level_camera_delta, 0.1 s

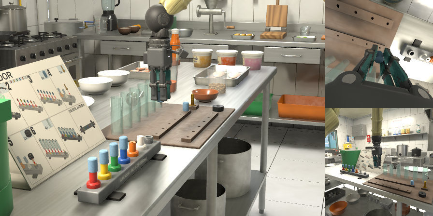R -7 361 1632, 1 100 0, -33 0 -94, 18. Base. Camera 1388, 0 24 97, 100 1 0

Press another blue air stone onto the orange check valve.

R484499448499500500483 B500500500
